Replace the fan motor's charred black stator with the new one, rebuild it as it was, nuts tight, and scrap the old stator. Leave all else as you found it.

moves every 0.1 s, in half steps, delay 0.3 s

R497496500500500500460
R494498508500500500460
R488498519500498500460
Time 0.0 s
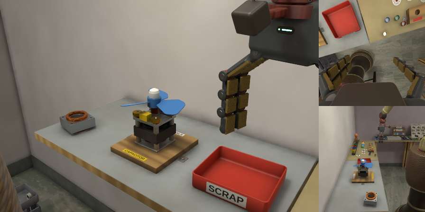C522 R539546328500600500559500419132e464404319

R477498543
R468498569500496500460
R459498591500494500460
R455498603500492500460
R452498608501492499460
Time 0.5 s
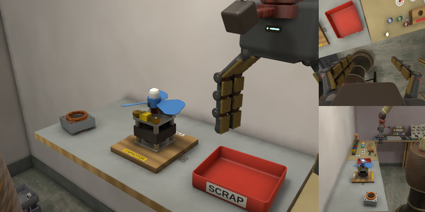C522 R536546333500600500560500420119e463403321

R452500608501492499460
R452500608501492501460
R452500608501492501462
R454500610501494501500
R454500610503494500500
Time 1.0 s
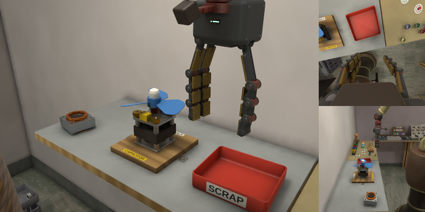C522 R525547359501600499565499424074e457402331

R454498610503492500500
R452498608503492500500
R452498608501492501500
R454500610501492501500
R455500608503492500500
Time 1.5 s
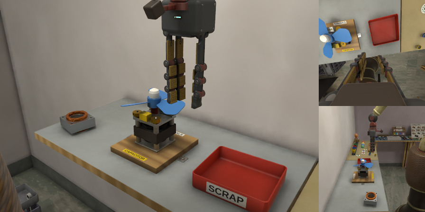C522 R513548387501600499569499428040e454403343

R455500608503494500500
R455500603504494502500
R460500596503494503500
R469498576501494501500
R479498551
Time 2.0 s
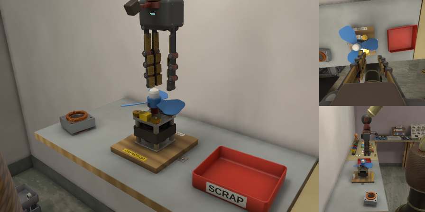C522 R502548415501600499574498432040e450407356

R487498525503498500500
hold
hold
hold
hold
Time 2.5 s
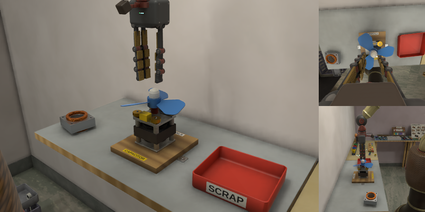C522 R495549430500600499576499435040e449410365

hold
R499496499
hold
R499492496
hold
hold
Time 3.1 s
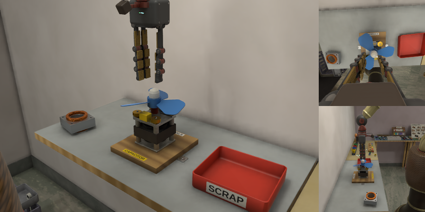C522 R495549430500600500576500435040e449410365

R499496496
hold
hold
R503508494
R509522492
R510538491
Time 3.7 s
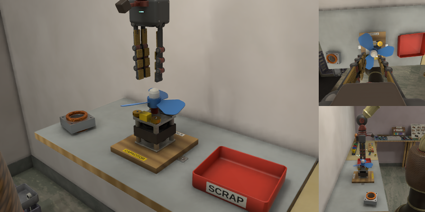C522 R495548429500600500576500435040e449410365

R507544493
R503540494
R500526497
R499512496
hold
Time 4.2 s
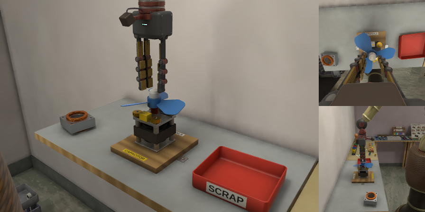C522 R497557428500600500576500435040e452413367

hold
R500496497500500500460
hold
hold
hold
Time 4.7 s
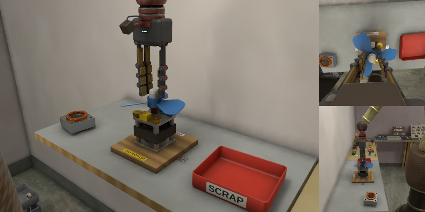C522 R497559428500600500576500435040e453415369

hold
hold
hold
hold
hold
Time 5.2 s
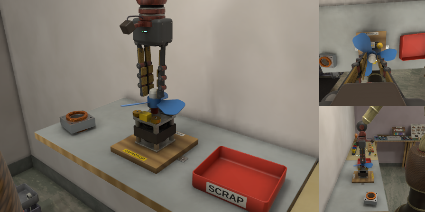C522 R497559428500600500576500435030e453415369

hold
hold
hold
R500488497
R500480497
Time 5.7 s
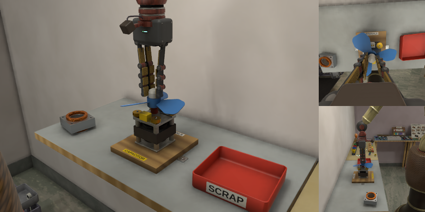C522 R497559428500600500576500435026e453415369

R500472497
R500468497
R500468497
R499472499
R499476499
R499476499
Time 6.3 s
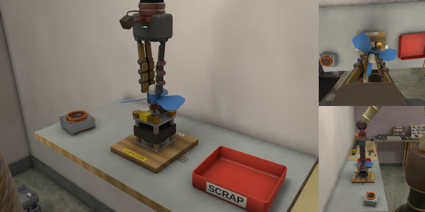C522 R497556428500600500576500435026e452414367

R499484496
R500486497
R500484497
R500480497
R499484496
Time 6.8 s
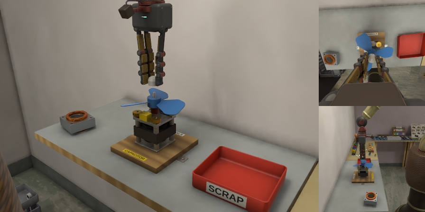C522 R497551428500600500576500435026e450411366

hold
hold
hold
hold
hold
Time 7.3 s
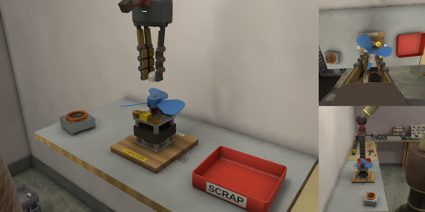C522 R497548428500600500576500435026e449410364

R496500487
R494506473
R487518447
R482528427
R477540413
R478548407
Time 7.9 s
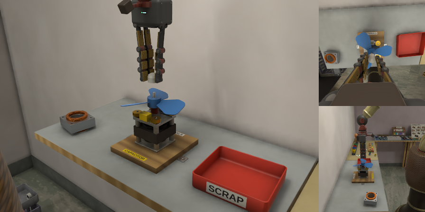C522 R497549426500600500576500435026e449410364

R478560410500500500500
R479572417
R482584430
R485592441
R488598454
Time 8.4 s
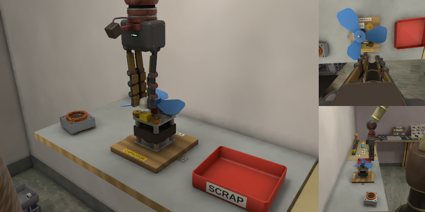C522 R492560406500600500576500435026e449409357

R492600467
R495594480
R496580490
R499554496
R497532497
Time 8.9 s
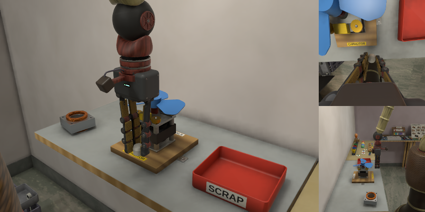C522 R489584393500600500576500435026e458420362

R500516497
R499510496
R500504497
R499500499
hold
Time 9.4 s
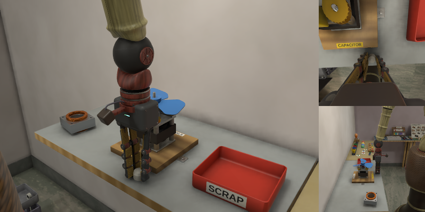C522 R488598392500600500576500435026e464430367

hold
R500498497
hold
hold
hold
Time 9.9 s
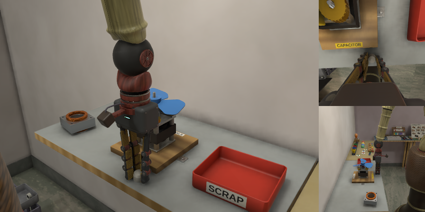C522 R488599392500600500576500435026e464431367

hold
hold
hold
hold
R500496497500500500514
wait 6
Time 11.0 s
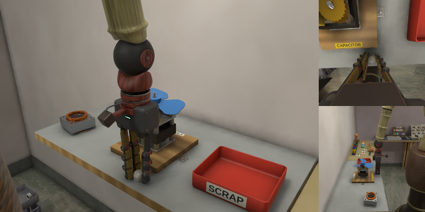C522 R489599392500600500576500435032e464431367

hold
R499486499
R499468499
R499438499
R500412497
R501390501
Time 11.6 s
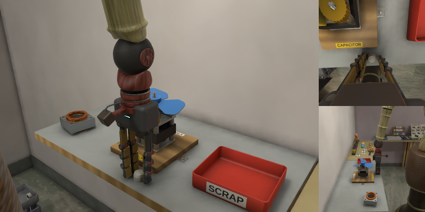C522 R489598392500600500576500435040e464431367

R503380506500500500506
R505378517500498500500
R510382529499496501500
R514394552499494501500
R520412573499492501500
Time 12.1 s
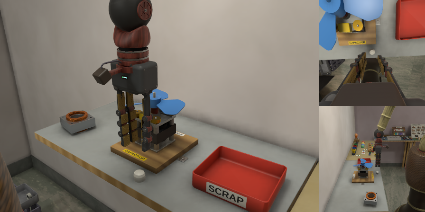C522 R488574393501600500576500435040e454415358

R525440596501488501500
R527466608501486501500
R526494609500488500500
R525512599500490500500
R517528566501492501500
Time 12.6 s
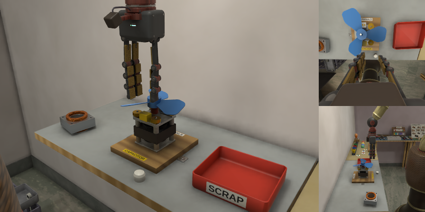C522 R493553410500600500581500441046e447406355

R508536533503494500500
R501534507
R499524499
R499512496
hold
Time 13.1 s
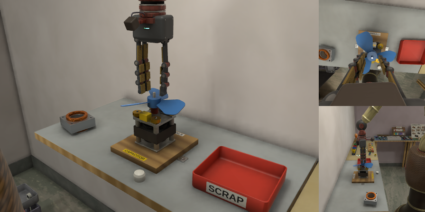C522 R497559429500600499585500447046e452414368

hold
R500496497500500500460
R500496497500500500460
R500496497500500500460
hold
R500496497500500500460
